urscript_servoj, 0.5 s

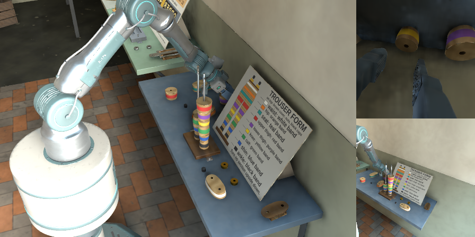R joints -14 47 98 -99 21 126, 745 90 68, 64 -20 -74, 32 95 3, 49. Torso joints 109. Base. Camera -8 -1138 1041, 29 74 -60, 92 -39 -4
servoj([-0.2459, 0.8258, 1.7120, -1.7255, 0.3609, 2.1976])
rq_move(118)
set_torso([0.109])
set_base([0.000, 0.000, 0.0000])

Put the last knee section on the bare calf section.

servoj([-0.2382, 0.9048, 1.6870, -1.8716, 0.3690, 2.3473])
set_base([0.000, 0.000, 0.0001])
